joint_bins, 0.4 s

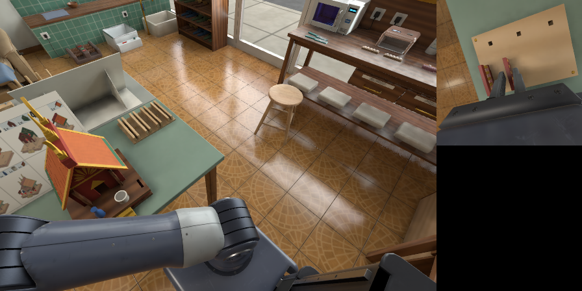R joints -63 62 49 -22 61 73, 423 543 63, 37 -1 -93, -2 -100 0, 19. Torso joints 466. Base. Camera -6 103 684, 43 -43 -79, -70 -71 0

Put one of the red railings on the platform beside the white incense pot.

129 132 127 128 125 128 43 128 128 128 128
